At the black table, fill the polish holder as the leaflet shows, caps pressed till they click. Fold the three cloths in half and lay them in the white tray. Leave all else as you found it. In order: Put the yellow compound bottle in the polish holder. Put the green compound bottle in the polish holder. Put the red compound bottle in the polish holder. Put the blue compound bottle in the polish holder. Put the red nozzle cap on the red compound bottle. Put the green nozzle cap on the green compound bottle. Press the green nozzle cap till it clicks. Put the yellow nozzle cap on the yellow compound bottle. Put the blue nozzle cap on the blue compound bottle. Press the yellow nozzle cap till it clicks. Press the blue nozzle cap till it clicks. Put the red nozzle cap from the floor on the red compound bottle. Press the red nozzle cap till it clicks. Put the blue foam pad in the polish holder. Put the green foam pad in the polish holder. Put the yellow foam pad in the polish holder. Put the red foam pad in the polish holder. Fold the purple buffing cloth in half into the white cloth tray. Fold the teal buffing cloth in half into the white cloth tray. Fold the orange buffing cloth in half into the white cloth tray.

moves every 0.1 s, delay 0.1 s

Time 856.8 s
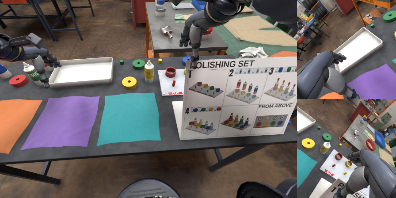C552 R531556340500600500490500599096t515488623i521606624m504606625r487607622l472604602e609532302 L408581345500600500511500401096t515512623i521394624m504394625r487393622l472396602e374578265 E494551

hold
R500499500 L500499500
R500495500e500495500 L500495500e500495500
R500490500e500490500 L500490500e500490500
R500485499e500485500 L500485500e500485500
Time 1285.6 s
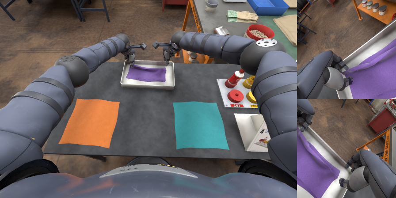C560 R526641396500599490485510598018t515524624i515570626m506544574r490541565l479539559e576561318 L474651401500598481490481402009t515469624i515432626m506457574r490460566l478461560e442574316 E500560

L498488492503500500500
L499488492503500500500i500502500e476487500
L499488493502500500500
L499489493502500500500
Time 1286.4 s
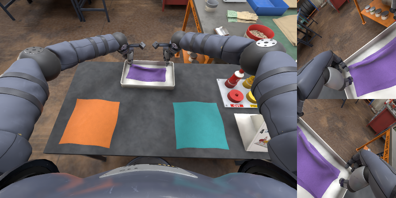C560 R526641397500599490485510598018t515524624i515570626m506544574r490541565l479539559e576561318 L473642395500599489491489401007t515469624i515438626m506457574r490460566l478461560e424567316 E500560

hold
hold
hold
R502498494501500500500t500493500i500507500 L503498494501500500500t500509500i500491500
R505495488502500500500 L506495488502500500500t500514500i500486500
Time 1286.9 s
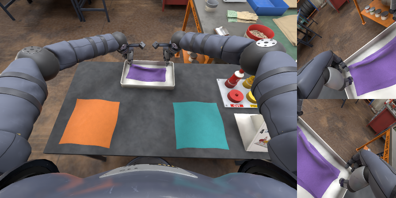C560 R526641396500599490485510598018t515524624i515570626m506544574r490541565l479539559e576561318 L473642395500599488491488401007t515469624i515438626m506457574r490460566l478461560e423566316 E500560

R510491481503500500500e525486495 L509491481503500500500
R512489475503501500500e529482492 L512488475503501500500
R514488469503501500500 L514487470504501500500
R515487467503501500500 L515486468504501500500
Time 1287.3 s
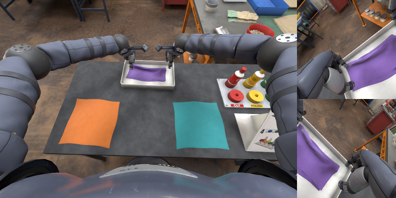C560 R529638389500600494485506599028t515517624i515577626m506544574r490541565l479539559e586556315 L477638388500600492490492401026t515482624i515424626m506457574r490460566l478461560e417563315 E500560

R517489466503501500500 L517489467504501500500e489493497
R518491466503501500500 L519490467503500500500e495494499
R520495467502500500500 L521494468502500500500e499497500
R521498468501500500500 L523498468501501500500
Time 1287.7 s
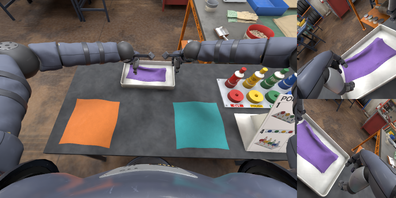C560 R537633375500600499487501599028t515517624i515577626m506544574r490541565l479539559e601552308 L484633374500600499489499401027t515483624i515424626m506457574r490460566l478461560e413561313 E500560

R523502469 L524502469
R524504470 L524504470500500500500
R524506470 L524505471
R524506470e523501475 L525506470
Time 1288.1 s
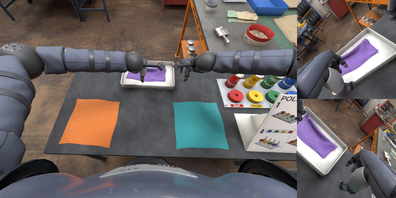C560 R546633362500600500487500599028t515517624i515577626m506544574r490541565l479539559e613552299 L494633361500600500489500401027t515483624i515424626m506457574r490460566l478461560e416563314 E500560

R524506470e522500474 L525506470
R525506471e522499472 L524506471
R525507471e521502470 L524507470
R524505471e520502468 L525505471
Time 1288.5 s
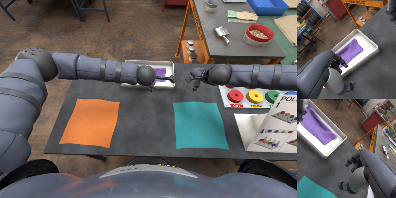C560 R557636349500600500487500599028t515517624i515577626m506544574r490541565l479539559e623553287 L505636348500600500489500401027t515483624i515424626m506457574r490460566l478461560e424567316 E500560

R524506470e519500467 L525506470e525509502
R524506470e517499466 L525506471e526509501
R524506470 L525506471e527509500
R524506470 L524506470
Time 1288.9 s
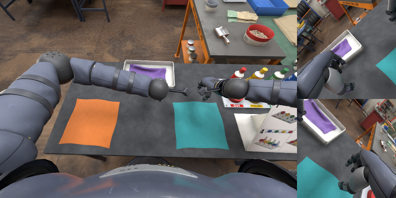C560 R568638336500600500487500599028t515517624i515577626m506544574r490541565l479539559e632553272 L516638335500600500489500401027t515483624i515424626m506457574r490460566l478461560e434571317 E500560

R524507471 L524506470
R524508471 L524508471
R523509471 L523510472500501500500
R522512471 L522513472e524527487
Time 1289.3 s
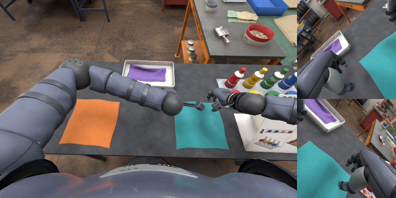C560 R578641323500600500487500599028t515517624i515577626m506544574r490541565l479539559e637553256 L526642323500600500489500401027t515483624i515424626m506457574r490460566l478461560e446577315 E500560

R519517472 L521517473e520538480
R517521473 L519521474e517541475
R514522476 L515521477e513538474
R511521480 L512521480e510535473
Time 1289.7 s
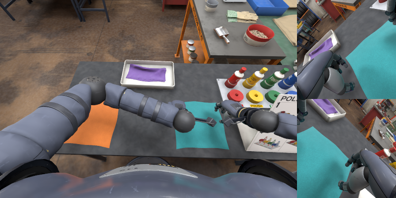C560 R587648311500600500487500599028t515517624i515577626m506544574r490541565l479539559e639552244 L536648311500600500488500401028t515483624i515424626m506457574r490460566l478461560e455591308 E500560

R508517485 L510517485e507529476
R506512489 L507512490e504521481
R503507494 L503506495e502511489
hold
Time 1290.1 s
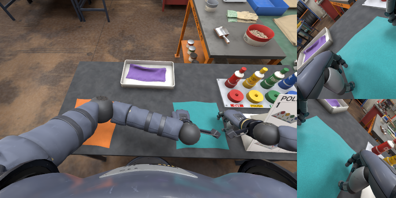C560 R591655304500600500487500599028t515517624i515577626m506544574r490541565l479539559e639552242 L540656304500600500488500401028t515483624i515424626m506457574r490460566l479461560e458603298 E500560

hold
hold
R499501500 L500502500
R499503500 L500503499e499507494
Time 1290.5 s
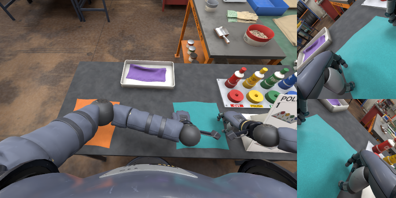C560 R591656303500600500487500599028t515517624i515577626m506544574r490541565l479539559e639552242 L541656304500600500488500401028t515483624i515424626m506457574r490460566l478461560e458604297 E500560

R500504500500501500500 L499504499e498509491
R500503500 L499504500e497508492
R499503500 L499503500e498507493
R499504500 L499503500e498507493
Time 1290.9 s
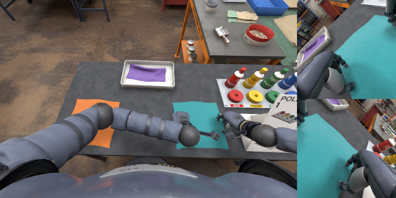C560 R591658304500600500488500599028t515517624i515577626m506544574r490541565l479539559e639553244 L540658304500600500488500401028t515483624i515424626m506457574r490460566l478461560e458607294 E500560

L499502500
hold
hold
hold
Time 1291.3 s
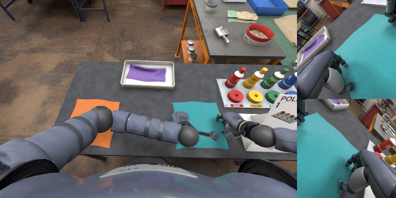C560 R591659304500600500488500599028t515517624i515577626m506544574r490541565l479539559e639553245 L540659304500600500488500401028t515483624i515424626m506457574r490460566l479461560e457609292 E500560

R500500500 L500501499
R500501500 L500502500
R500502500 L500502500
R500502500 L500502500
R500502500 L500503500
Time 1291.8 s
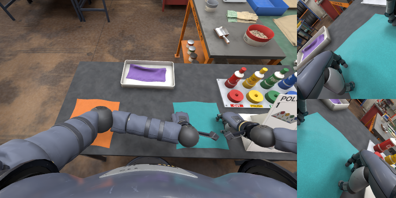C560 R591659304500600500488500599028t515517624i515577626m506544574r490541565l479539559e639553245 L540659304500600500488500401028t515483624i515424626m506457574r490460566l478461560e457609292 E500560

hold
Rt501500500 L500504500i500499500
R500503500
Lt501500501
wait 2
Rt502500501 L499503500
Lt501501500
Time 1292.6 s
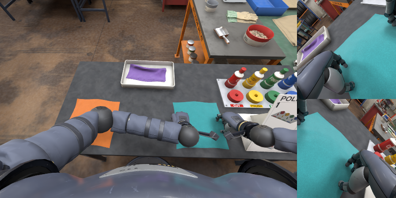C560 R591659304500600500488500599028t514517624i515577625m506544574r490541565l479539559e639553246 L541659304500600500488500401027t514482625i515423625m506457574r490460566l479461560e457609292 E500560

hold
hold
Rt501508500i500492500 Lt501491500i500508500
R501502500t501512500i500488500 L500504500t500488500i500512500
